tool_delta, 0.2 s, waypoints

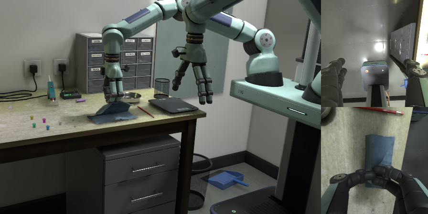R -185 460 1533, 0 100 0, 54 0 -84, 0, tips 0 -8 159, 15 5 161, -15 3 160. L 128 332 1290, 0 100 0, -54 0 84, 152, tips 0 92 177, 15 -91 178, -15 -91 178. Camera 532, 2 29 96, 100 -6 0

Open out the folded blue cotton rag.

R500447500500500500500t500504497i500496498m500497499 L500500500
